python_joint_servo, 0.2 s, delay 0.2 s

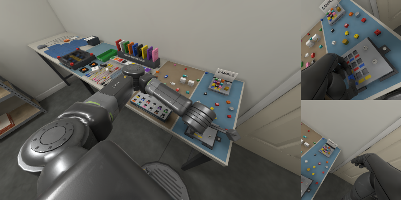R joints 131 31 -64 95 90 -115 63, 418 -129 459, 0 0 -100, 100 0 0, 96, tips 15 -12 123, 21 106 124, 4 106 125, -13 107 122, -28 104 102. L joints 83 24 -90 126 50 -100 103, 372 29 24, -16 -1 -99, -98 -7 16, 3, tips 18 -33 107, 19 -59 108, 6 -44 67, -10 -41 59, -22 -41 54. Torso joints 220. Base. Head 37 46. Camera 112 48 501, 47 42 -77, 60 -80 -7
right.servo_j([2.287, 0.546, -1.110, 1.656, 1.566, -2.011, 1.097])
right.gripper.move(0.096)
right.move_thumb(0.015, -0.012, 0.123)
right.move_index(0.021, 0.106, 0.124)
right.move_middle(0.004, 0.106, 0.125)
right.move_ring(-0.013, 0.107, 0.122)
right.move_little(-0.028, 0.104, 0.102)
left.servo_j([1.451, 0.423, -1.572, 2.207, 0.869, -1.741, 1.797])
left.gripper.move(0.003)
left.move_thumb(0.018, -0.033, 0.107)
left.move_index(0.019, -0.059, 0.108)
left.move_middle(0.006, -0.044, 0.067)
left.move_ring(-0.010, -0.041, 0.059)
left.move_little(-0.022, -0.041, 0.054)
torso.move(0.220)
base.move(0.000, 0.000, 0.000)
head.move(0.650, 0.799)

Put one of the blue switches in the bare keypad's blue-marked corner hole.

left.servo_j([1.438, 0.426, -1.573, 2.205, 0.857, -1.737, 1.812])
left.gripper.move(0.000)
left.move_thumb(0.018, -0.035, 0.105)
left.move_index(0.019, -0.055, 0.107)
left.move_ring(-0.011, -0.042, 0.059)
left.move_little(-0.021, -0.041, 0.054)
